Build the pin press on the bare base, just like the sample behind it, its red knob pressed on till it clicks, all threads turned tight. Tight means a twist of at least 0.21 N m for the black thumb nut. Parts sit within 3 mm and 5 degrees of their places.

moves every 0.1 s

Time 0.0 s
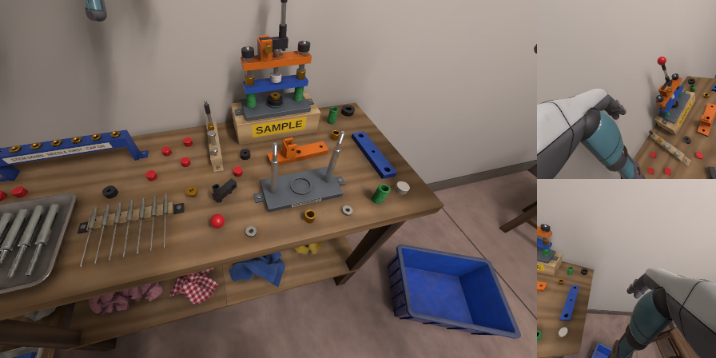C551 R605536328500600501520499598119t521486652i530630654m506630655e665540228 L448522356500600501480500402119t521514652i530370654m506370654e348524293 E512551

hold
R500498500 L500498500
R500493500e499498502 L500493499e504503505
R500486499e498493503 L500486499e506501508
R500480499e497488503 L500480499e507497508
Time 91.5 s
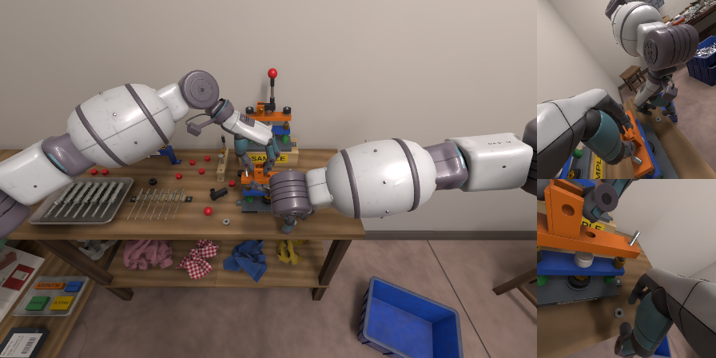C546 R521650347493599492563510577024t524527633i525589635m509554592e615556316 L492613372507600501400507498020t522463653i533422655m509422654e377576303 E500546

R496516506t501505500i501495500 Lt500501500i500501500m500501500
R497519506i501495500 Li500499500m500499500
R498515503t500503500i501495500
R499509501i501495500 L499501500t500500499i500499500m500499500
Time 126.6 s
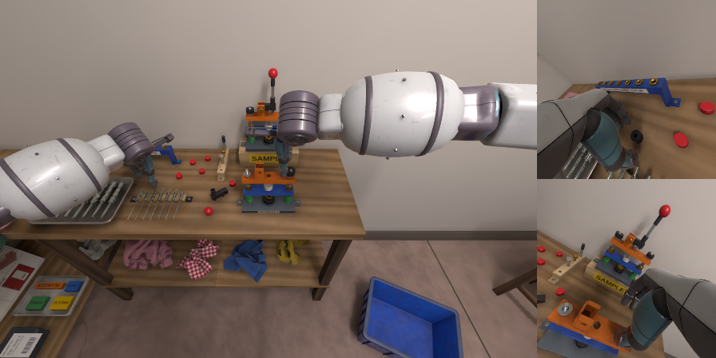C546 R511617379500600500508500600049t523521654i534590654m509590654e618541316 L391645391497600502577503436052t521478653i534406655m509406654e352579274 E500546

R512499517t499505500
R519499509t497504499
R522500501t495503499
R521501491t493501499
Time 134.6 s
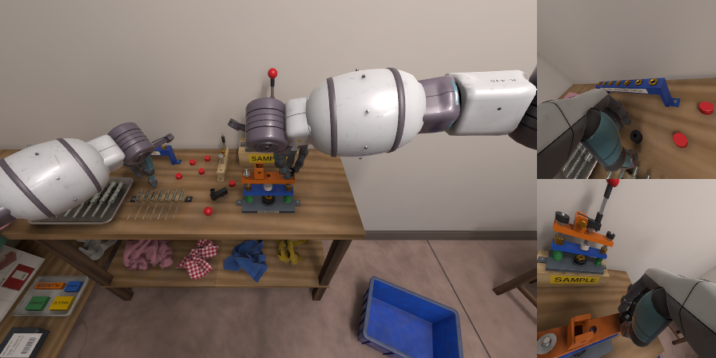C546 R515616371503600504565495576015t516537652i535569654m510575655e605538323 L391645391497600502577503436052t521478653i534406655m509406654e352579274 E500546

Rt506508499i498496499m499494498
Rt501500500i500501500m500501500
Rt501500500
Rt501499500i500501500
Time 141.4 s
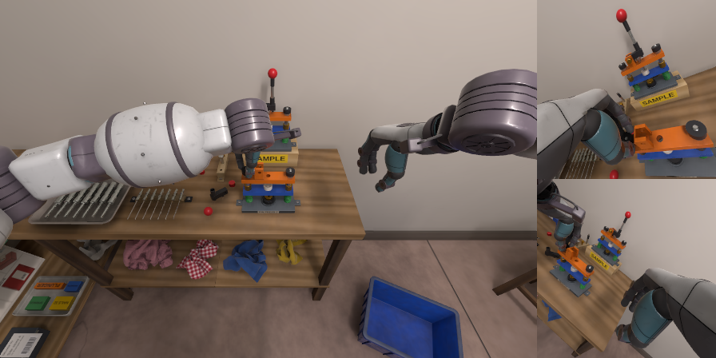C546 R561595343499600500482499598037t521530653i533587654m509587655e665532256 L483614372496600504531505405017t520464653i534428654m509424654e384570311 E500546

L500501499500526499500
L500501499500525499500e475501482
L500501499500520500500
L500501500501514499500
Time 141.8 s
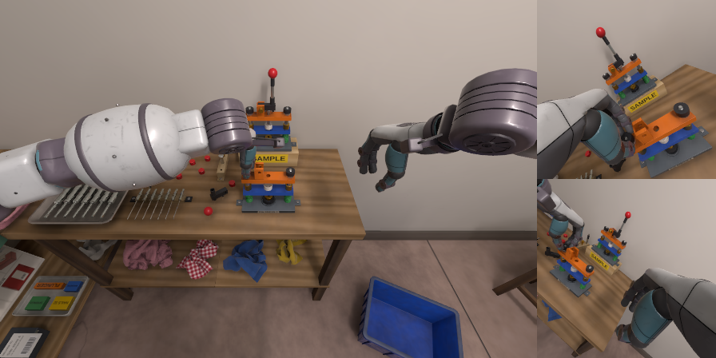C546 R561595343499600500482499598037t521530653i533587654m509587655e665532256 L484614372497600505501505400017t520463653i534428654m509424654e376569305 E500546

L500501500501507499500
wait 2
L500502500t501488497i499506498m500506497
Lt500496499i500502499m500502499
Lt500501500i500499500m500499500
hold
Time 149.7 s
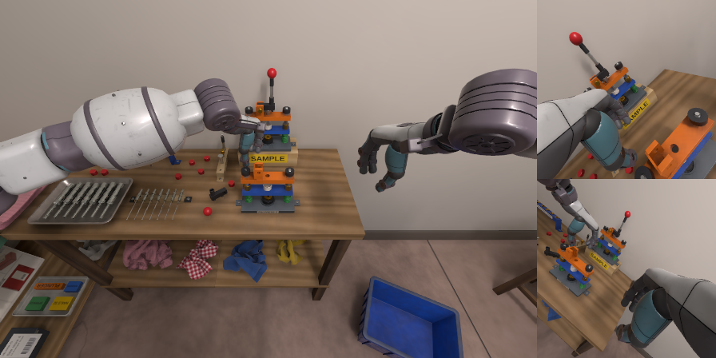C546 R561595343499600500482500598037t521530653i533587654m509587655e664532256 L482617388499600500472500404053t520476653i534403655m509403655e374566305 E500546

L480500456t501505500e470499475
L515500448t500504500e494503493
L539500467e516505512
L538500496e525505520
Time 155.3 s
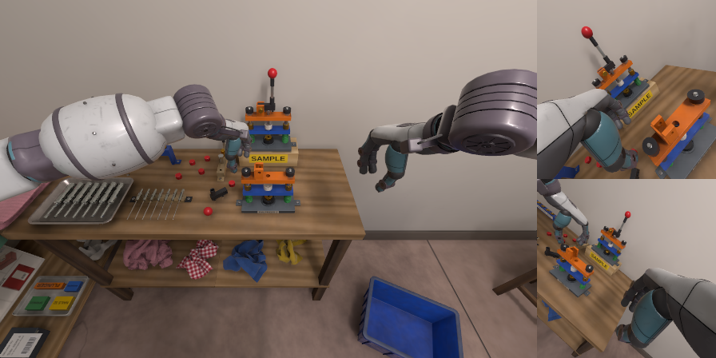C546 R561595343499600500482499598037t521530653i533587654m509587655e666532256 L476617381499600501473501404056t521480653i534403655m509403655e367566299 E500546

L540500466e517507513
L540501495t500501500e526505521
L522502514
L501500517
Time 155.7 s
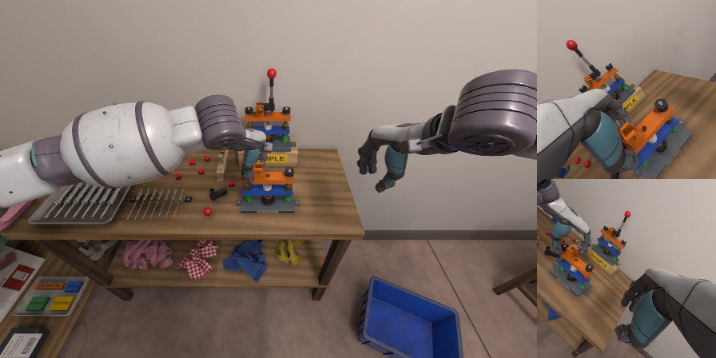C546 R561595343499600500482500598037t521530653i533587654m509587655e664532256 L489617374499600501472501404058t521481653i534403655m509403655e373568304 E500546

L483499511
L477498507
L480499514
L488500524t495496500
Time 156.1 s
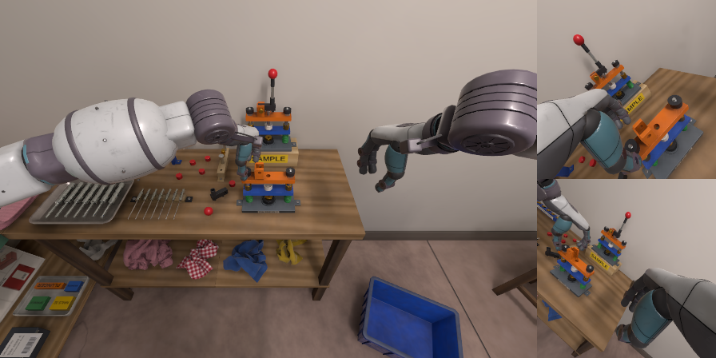C546 R561595343499600501482499598037t521530653i533587654m509587655e665532257 L482617379499600501473501404064t524487653i534403655m509403655e371568302 E500546

L505501525t495492500e511497510
L517501522t499489500e519498516
L517500520t503490500e517499514
L505500517t507493500
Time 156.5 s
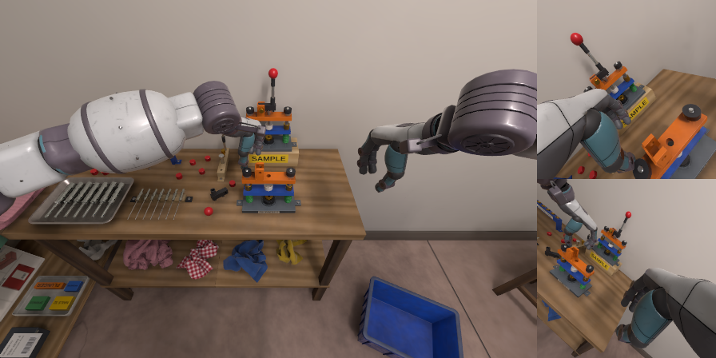C546 R561595343499600500482500598037t521530653i533587654m509587655e665532256 L486617387499600500472500404056t517479653i534403655m509403655e376567306 E500546

L477499499t504499500
L460500475t502503500
L479500453e469499474
L516500446e493503493
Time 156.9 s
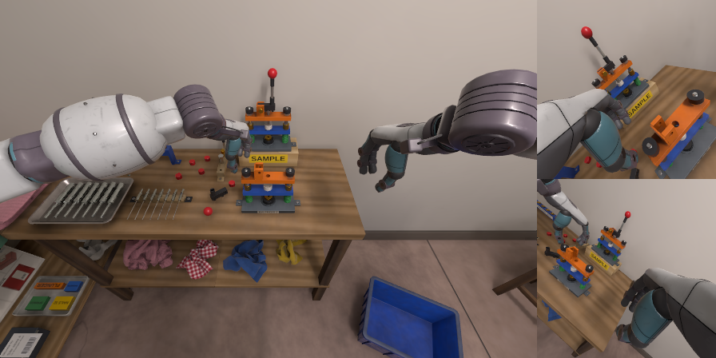C546 R561595343499600500482500598037t521530653i533587654m509587655e666532256 L476617381499600501473501404057t521480653i534403655m509403655e368567299 E500546

L540500466e517505513
L540501495t500501500e526505521
L522501514
L501501516
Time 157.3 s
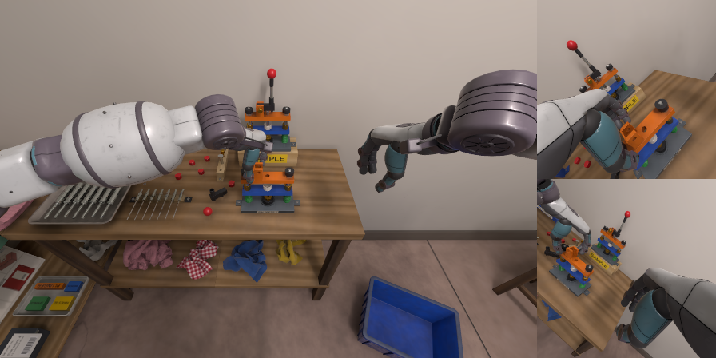C546 R561595343499600500482500598037t521530653i533587654m509587655e664532256 L489617374499600501472501404058t521481653i534403655m509403655e373568304 E500546

L483499512
L476498508
L479499514
L488500524t494495500
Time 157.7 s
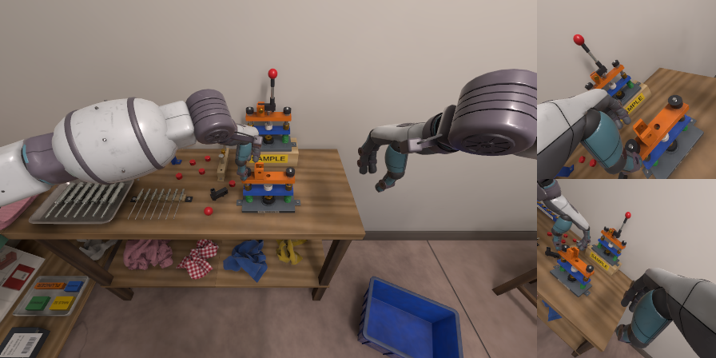C546 R561595343499600500482499598037t521530653i533587654m509587655e665532257 L483617378499600501473501404063t526486653i534403655m509403655e371568302 E500546

L506501525t495492500e511497510
L517501522t497487500
L517500520t503487500
L506500517t508488500
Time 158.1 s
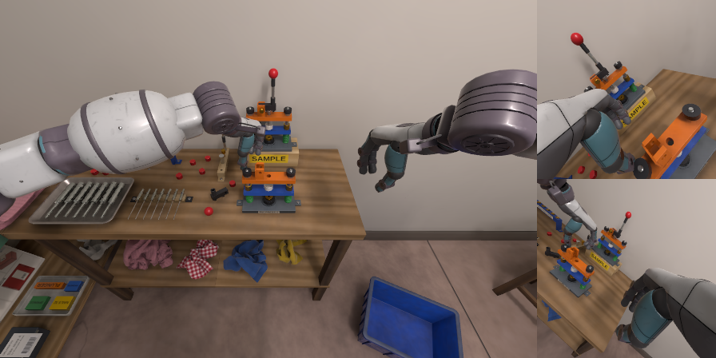C546 R561595343499600500482500598037t521530653i533587654m509587655e666532256 L485617386499600500472500404059t514482653i534403655m509403655e377567306 E500546

L478499499t505497500
L459500476t502503500e463495471
L479500453t501505500e469498474
L513500445e492503492
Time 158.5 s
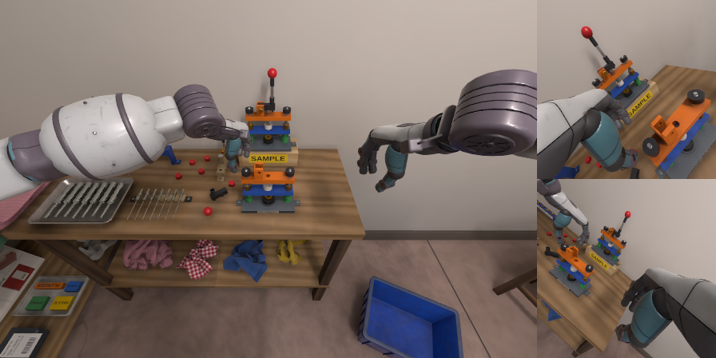C546 R561595343499600500482500598037t521530653i533587654m509587655e665532256 L476617383499600501472501404055t521478653i534403655m509403655e367566298 E500546

L527500461
L516501484t500501500
L504500499
hold
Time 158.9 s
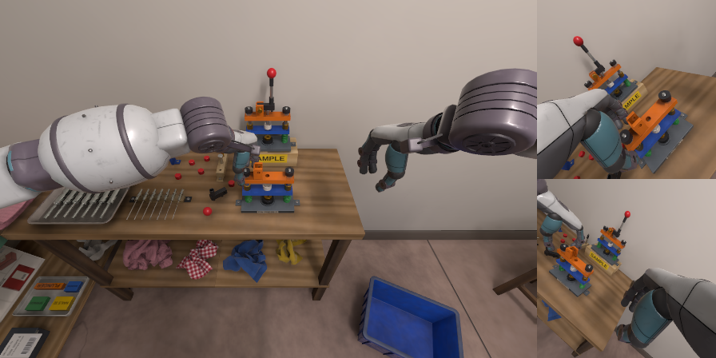C546 R561595343499600500482500598037t521530653i533587654m509587655e664532256 L482617371499600501472501404058t521481653i534403655m509403655e367567299 E500546

hold
hold
L502500500500495500500t500498500i500503499m500502500
L501500501501489500500t500495500i500506499m500505500
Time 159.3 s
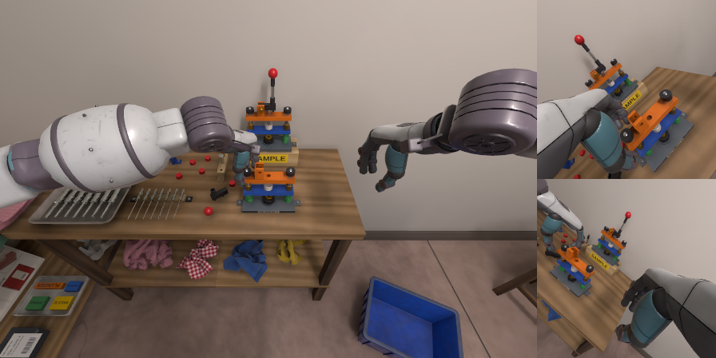C546 R561595343499600500482500598037t521530653i533587654m509587655e665532256 L483617371499600501474501403057t521481653i534404655m509403655e369568300 E500546

L501500500501482500500i500506500m500505500
L499500500501477500500t500496500i500504500m500505500
L500500500501475500500t500496500i500505500m500505500e520507514
L501499501502474501500i500505500m500505500
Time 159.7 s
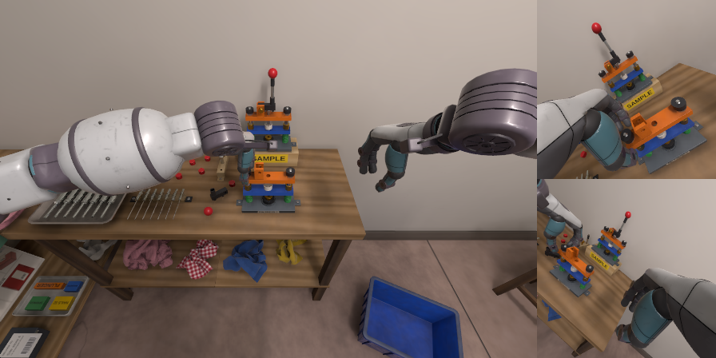C546 R561595343499600500482500598037t521530653i533587654m509587655e665532256 L483617371500600502503502400045t521475653i534411654m509410655e374571303 E500546

L501499501502473501500t500496500i500505500m500505500
L501500501501473501500t500496500i500505500m500505500
L500500501501474501500t500496500i500505500m500505500e528506516
L501500500501476502500t500496500i500505500m500505500
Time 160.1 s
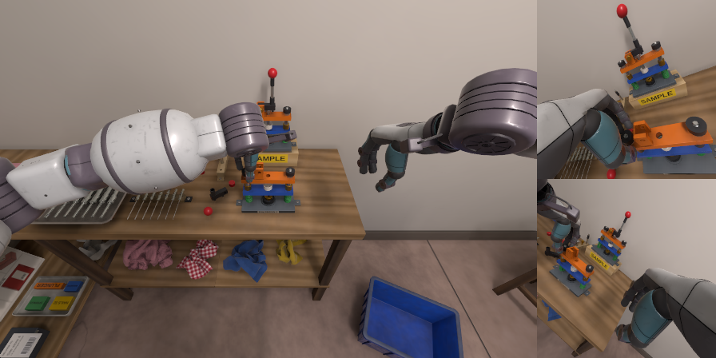C546 R561595343499600500482500598037t521530653i533587654m509587655e665532256 L483616371499600504539504408033t522471653i534418655m509416655e384575309 E500546

L501499500501481502500t500496500i500505500m500505500
L501501500500487502500t500496500i500505500m500505500e515497510
L500500501500493501500t500495500i500505500m500505500e506488508
Lt500495500i500505500m500505500e501485506
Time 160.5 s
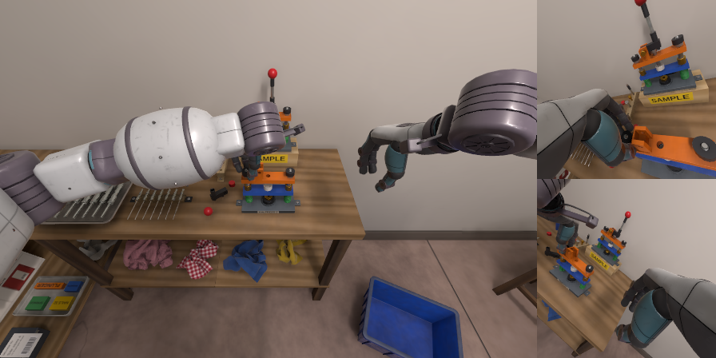C546 R561595343499600500482500598037t521530653i533587654m509587655e665532256 L483616372497600505557506418022t522466653i534424655m509423655e390574313 E500546

Lt500495500i500505500m500502500e499488504
Lt500494499i499503499m500503499e499488503
Lt501482495i498508497m500509496e499488503
L500500499500500500500t502476491i498512495m499512494e499489502
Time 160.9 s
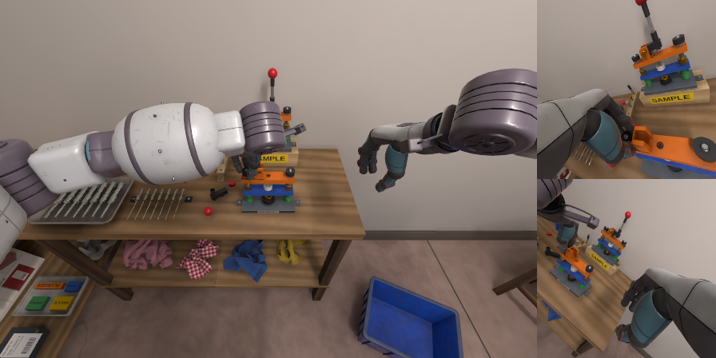C546 R561595343499600500482500598037t521530653i533587654m509587655e665532256 L483616371497600505557506418018t522463653i534426655m509425655e389569315 E500546

Lt502477492e499493501
L499500500500501500500t502476493i498513496m499513495
L499499500500507500500
L500499500500513500500m500511496
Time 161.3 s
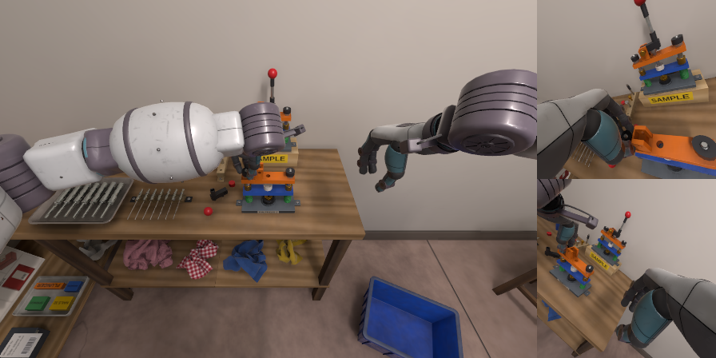C546 R561595343499600500482500598037t521530653i533587654m509587655e665532256 L483616371497600505554506416016t522462653i534427655m508426654e388567314 E500546

L500500500500517500500t502473490i497515494m500513494
L500500500500518500500t501469488i496517493m499514493e480492490
L500500500500518500500t501466487i496518493m499515493
L500500500500518500500
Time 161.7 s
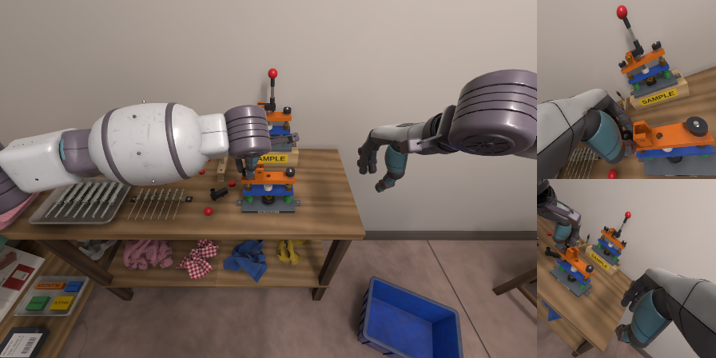C546 R561595343499600500482499598037t521530653i533587654m509587655e665532256 L483616372497600505533506406015t524462653i534426655m508427654e382564311 E500546

L500500500500518499500i497519493e480502486
L500500500500518499500
L500500500500518499500
L500500500500519500500
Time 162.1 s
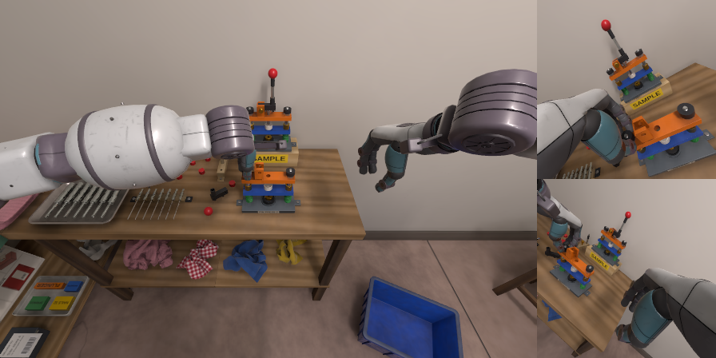C546 R561595343499600500482500598037t521530653i533587654m509587655e665532256 L483616372499600506509506401015t524462653i535426655m508427654e375564306 E500546

L500500500500519500500
L501500500500517500500
L501500500500511499500t497467486
hold
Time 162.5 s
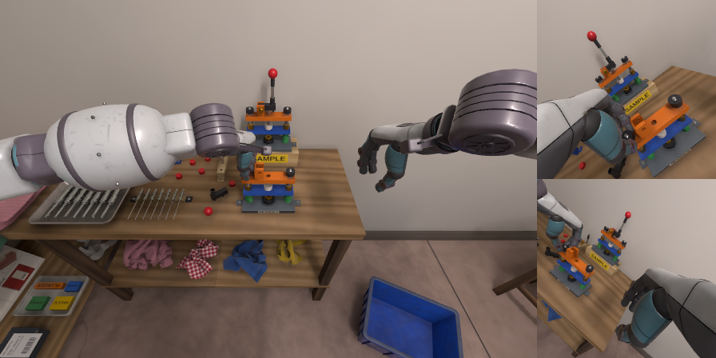C546 R561595343499600500482500598037t521530653i533587654m509587655e665532256 L483616372499600506488505401014t526462653i535426655m508428654e370563302 E500546

hold
L501500500500501500500
hold
Lt495467487m500513494
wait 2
Lt496483495i498510497m500506497
Lt500499500i500501500m499500500
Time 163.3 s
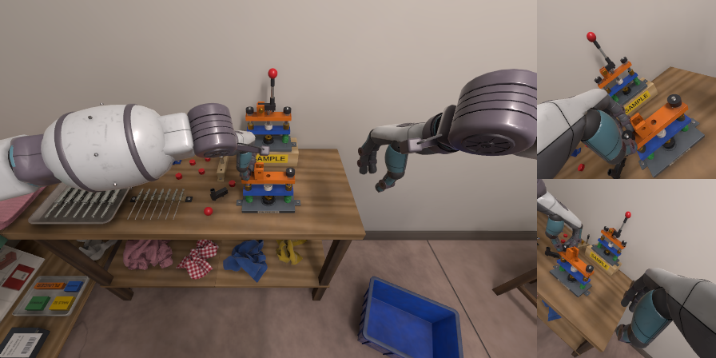C546 R561595343499600500482500598037t521530653i533587654m509587655e665532256 L482616372500600506487506401016t526462653i535425655m508428654e369563302 E500546

Lt500501500i500499500m500499500
hold
Lt499500500i500499500m501499500
Lt499500500m500499500
Lt499504499i500495499m500494499
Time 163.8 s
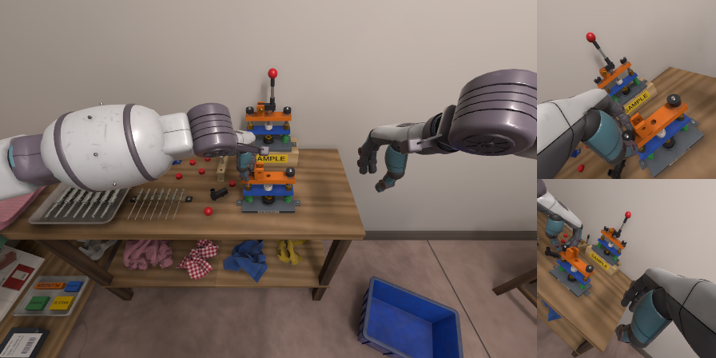C546 R561595343499600500482500598037t521530653i533587654m509587655e665532256 L483616372500600506486506401020t527465653i535423656m508425654e369563302 E500546

Lt497508500i500490499m501488500
Lt496509500i500487499m501485500
L500500500t496504500i499489499m501492500
Lt498500500i499497500m500498500
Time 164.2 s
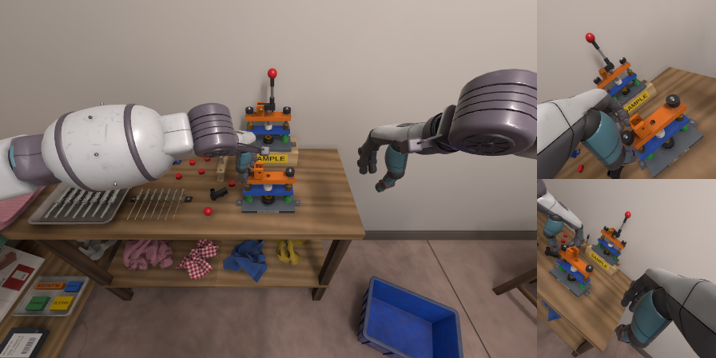C546 R561595343499600500482500598037t521530653i533587654m509587655e665532256 L483616371500600506486506401042t522472653i534410654m509411654e369563302 E500546

Li499502500m500502500
Lt499499500
Li500503500
L500500500500498500500t499498500i500500501
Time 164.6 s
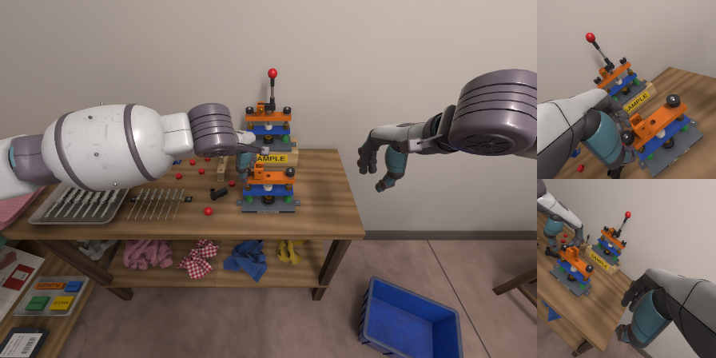C546 R561595343499600500482500598037t521530653i533587654m509587655e665532256 L483616372500600506486506401038t521471653i534413654m509413654e369563302 E500546

L500500500500486500500t500496500i500503500m500504500e511501509
L500500500500473500500t500496500i500505500
L501500500500466500500t500496500i500505500m500504500
L502500500500464501500t500496500i500505500m500504500e535511523
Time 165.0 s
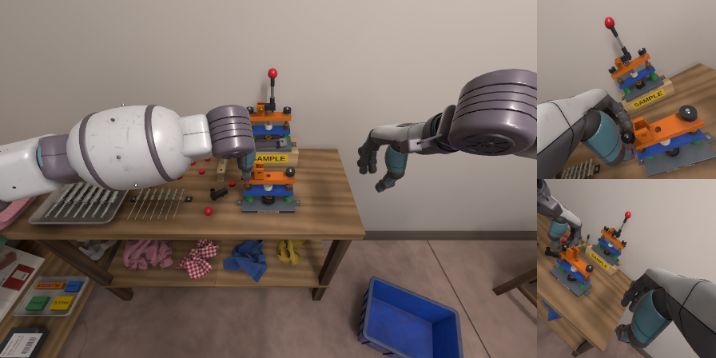C546 R561595343499600500482500598037t521530653i533587654m509587655e665532256 L482616371499600505522505403028t521466653i534418655m509418654e376565307 E500546

L502500500500464501500t500496500i500505500m500504500
L501500500500466501500t500496500i500505500m500504500e537502523
L500501500500477501500t500501500i500505500m500504500e524493517
Li500505500m500504500
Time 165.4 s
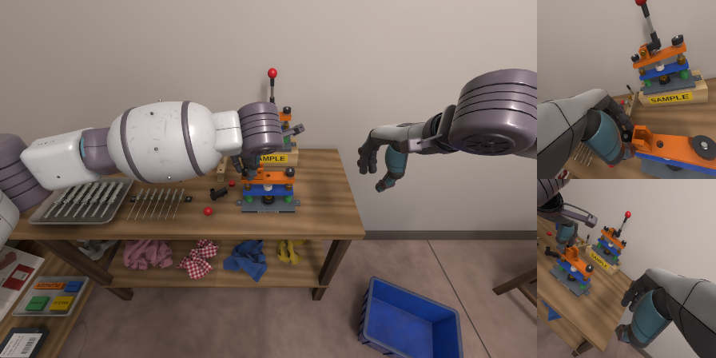C546 R561595343499600500482500598037t521530653i533587654m509587655e665532256 L483616371497600505557505418022t521466653i534423655m509423654e388566314 E500546

Li500503500m500504501e504491504
Lt501498500i500501500m500499500
Lt502485497i499506498m500504498
Lt503472492i498512496m500510495
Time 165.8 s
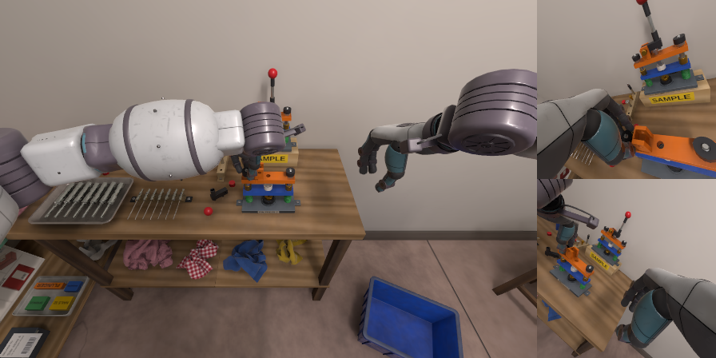C546 R561595343499600500482500598037t521530653i533587654m509587655e665532256 L483616371497600505557506418019t521464653i534425655m509424654e389564316 E500546

Lt504465487i497517493m499515493
L500499501500501500500t504467487
L500499501500507500500t504466487i496519493m499516493
L500499500500513500500t503469489i497517494m499514494
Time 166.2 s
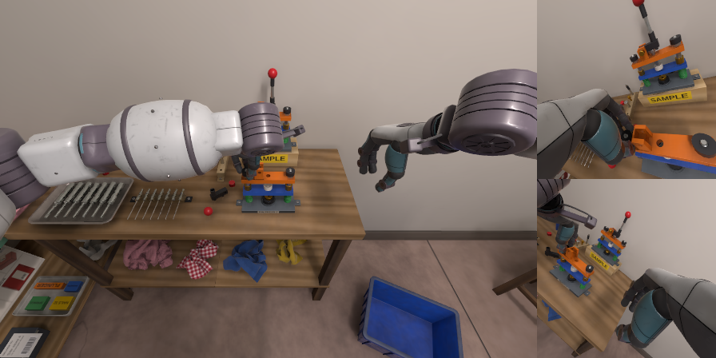C546 R561595343499600500482500598037t521530653i533587654m509587655e665532256 L483616371497600505552506415017t521462653i534425655m509426654e388564315 E500546

L500499500500517500500t504466487i497519493m499515493
L500499500500518500500
L500499500500519500500m500513494e481492489
L500499500500519500500t502466487
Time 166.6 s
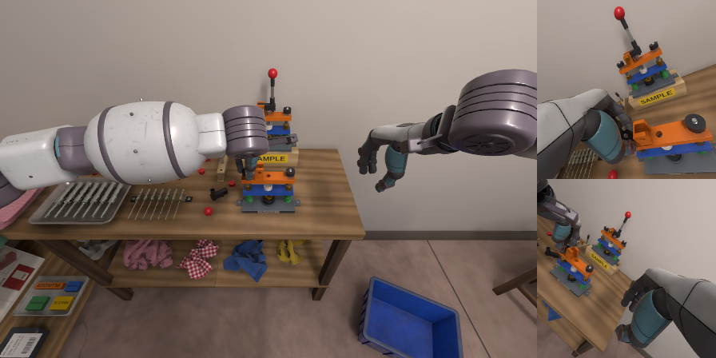C546 R561595343499600500482499598037t521530653i533587654m509587655e665532256 L483617371497600505530506405015t524461653i535425655m508427653e381562311 E500546

L500499501501518499500e481500487
L500499501501518499500t499467487
L501499501500518499500
L501499501500518500500t496468487i495520493
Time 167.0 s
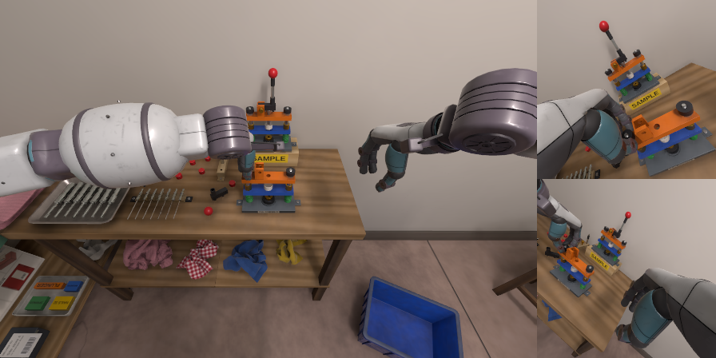C546 R561595343499600500482499598037t521530653i533587654m509587655e666532256 L483616371499600505506506400013t528461653i535425655m508429653e375561306 E500546

L502499500500518500500
L502499500500518500500t493468487i496520492m500509496
L502499500500512499500
Lt491469488i496521492m500508496
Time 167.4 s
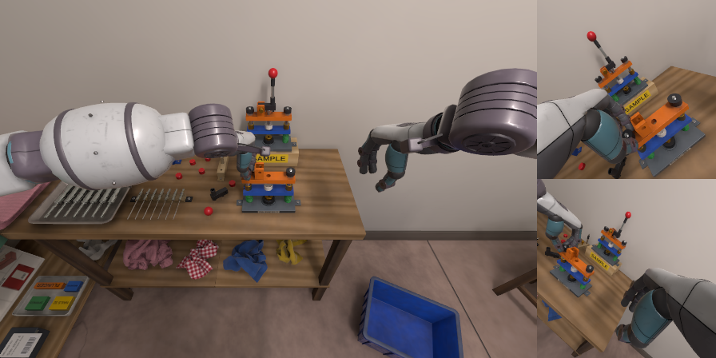C546 R561595343499600500482500598037t521530653i533587654m509587655e666532256 L482616371500600506487506401013t529460653i535425655m508431653e370560302 E500546

Lt490468487
hold
Lt489469487
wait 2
Lt494484495i498511496m501504498
L502500500t501500500i500501500m500501500
Li500499500m500499500
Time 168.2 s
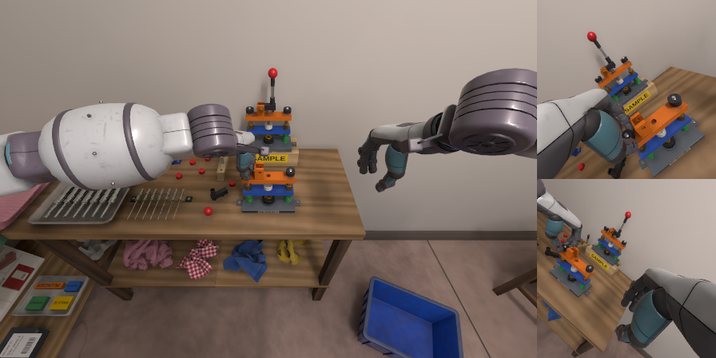C546 R561595343499600500482500598037t521530653i533587654m509587655e665532256 L482616371500600506487506401014t529461653i534423655m507430653e369561302 E500546

Lt499500500
Lt499500500m500498500
Lt499501500i500499500m500498500
Lt498504499i500495499m500494500
L502500500t495509499i499491499m501486500
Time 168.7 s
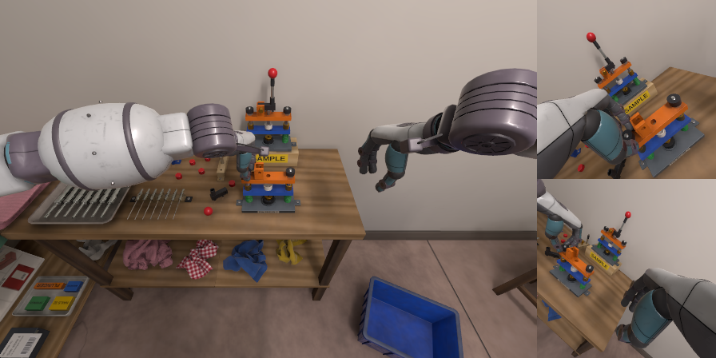C546 R561595343499600500482500598037t521530653i533587654m509587655e665532256 L482616371500600506486506401019t529464653i534421655m507428653e369561302 E500546

Lt494509500m502483501
Lt495504501i500496500
Lm501497501
Lm500502500
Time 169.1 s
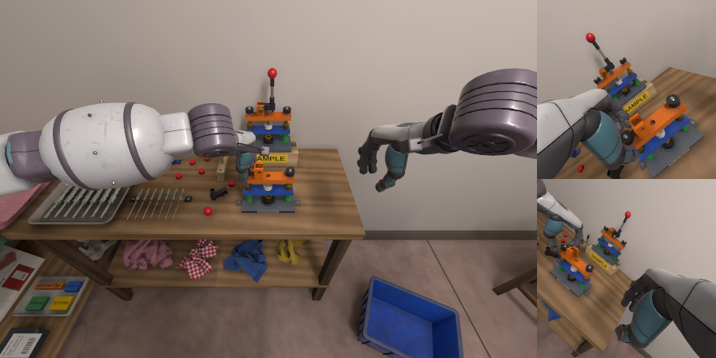C546 R561595343499600500482500598037t521530653i533587654m509587655e665532256 L483616371500600506486506401039t523472653i534413655m509411654e369561302 E500546

Lt499499500m500503500
hold
L500500500500498500500t499497500i500502500
L500500500500486500500t500495500i500505500m500504500e511501509
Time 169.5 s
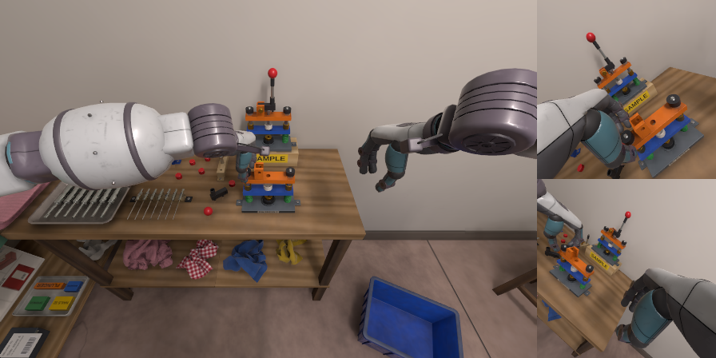C546 R561595343499600500482500598037t521530653i533587654m509587655e665532256 L483616371500600506487506401036t522470653i534414655m509413654e369561302 E500546

L500500500500474500500t500495500i500505500
L501500500500466500500t500495500i500505500m500504500
L502500500500464501500t500496500i500505500m500504500e536510524
L502500501500464501500t500495500i500505500m500504500
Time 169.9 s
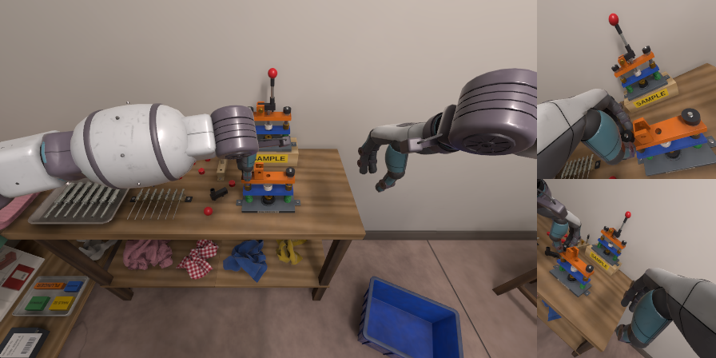C546 R561595343499600500482500598037t521530653i533587654m509587655e665532256 L483616371499600505528505404025t521464654i534420655m509419654e379564309 E500546

L501499501500466501500t500501500i500505500m500504500
L500500500500477501500t501500499i500505500m500504500
Li500501500m500504501
Lt501497499i500501499m500499500
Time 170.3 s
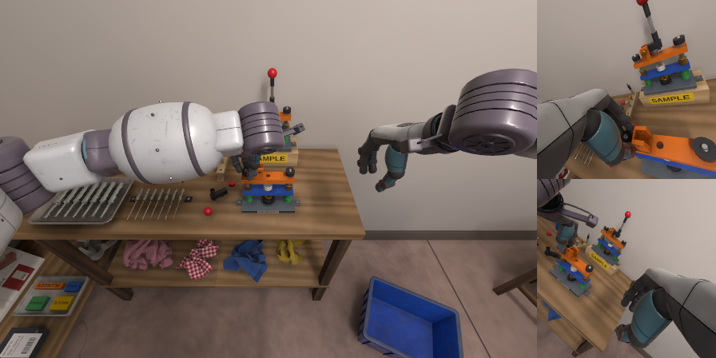C546 R561595343499600500482500598037t521530653i533587654m509587655e665532256 L483616371498600505557505418021t521466653i534425655m509423655e389568314 E500546

Lt501485497i499507498m500504498
Lt502475493i498512496m500509495
L500500500500501501500t502474492i498513496m499511495
L500500501500507501500t502473491i497515495m499512495e493493498
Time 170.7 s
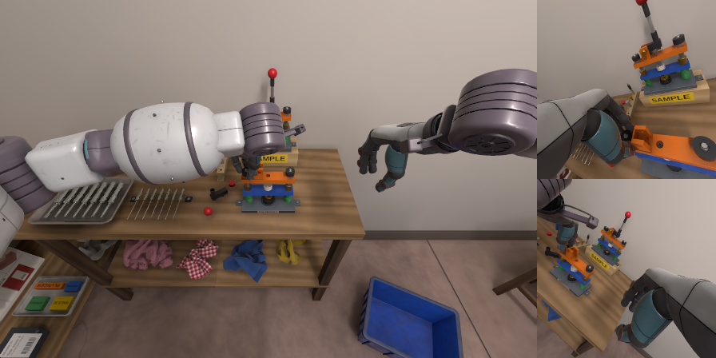C546 R561595343499600500482500598037t521530653i533587654m509587655e665532256 L483616371497600505557506418018t522462653i534425655m509424654e389568315 E500546

L499500500500513500500t503470489i497516494m499513494
L499499500500517500500t503467487i497517493m500514493
L499500500500518500500m500513494
L500500501500519500500t500467487i496518493
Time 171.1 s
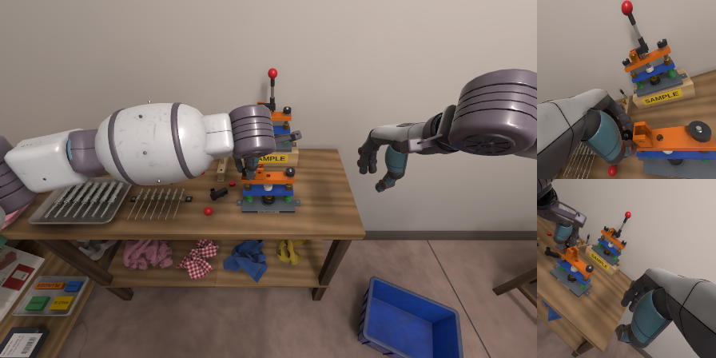C546 R561595343499600500482500598037t521530653i533587654m509587655e665532256 L483616371497600505539506408017t525462653i535424655m509426653e384565312 E500546

L500499501500519499500e480492488
L500499501500519499500
L501499500500519499500t497467487i497520493m499510495
L501499500500519500500
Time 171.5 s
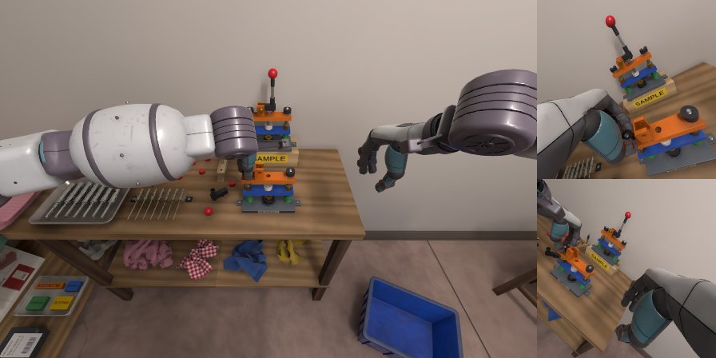C546 R561595343499600500482499598037t521530653i533587654m509587655e665532256 L482617371498600505515506401016t527462653i533423655m509428653e376563307 E500546

L502499500500519500500t494468487i498521492e483493489
L501499501500519500500
L501499501500518499500
L501499501500512499500t493470488
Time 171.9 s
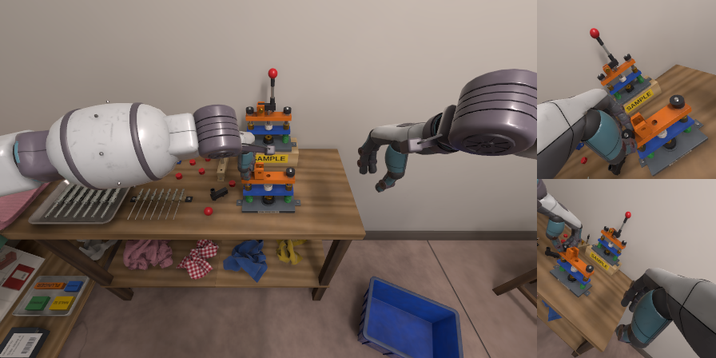C546 R561595343499600500482500598037t521530653i533587654m509587655e665532256 L482617371499600505491505401013t527460652i535424655m508429652e370561303 E500546

hold
hold
Lt491470488m501507497
hold
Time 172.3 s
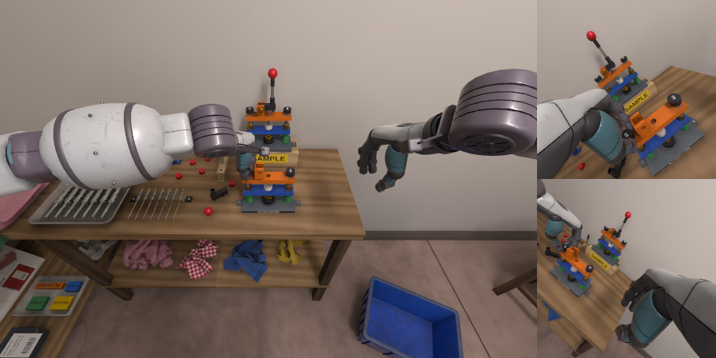C546 R561595343499600500482500598037t521530653i533587654m509587655e665532256 L482617371500600505487505401013t527460652i535424655m508429652e369561302 E500546

hold
hold
Lt494484495i498510497m500503498
L503500501t501500500i499500500m499500500
Lt500501500i500499500m500499500
